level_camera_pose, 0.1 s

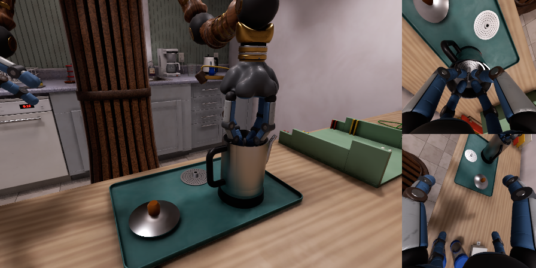R -388 113 380, 61 78 13, 9 10 -99, 195, tips 0 -110 179, 109 0 179, 0 109 179, -109 0 179. L 107 197 480, -1 100 0, -62 -1 79, 22, tips 0 21 178, 20 0 178, 0 -21 178, -21 0 178. Camera 363, 0 36 93, 100 0 0
R403528345561578513509510401195t500500500i500500500m500500500r500500500 L527549370499600500438499579022t500500500i500500500m500500500r500500500

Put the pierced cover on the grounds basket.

L524542372499600500438499579022m500499500
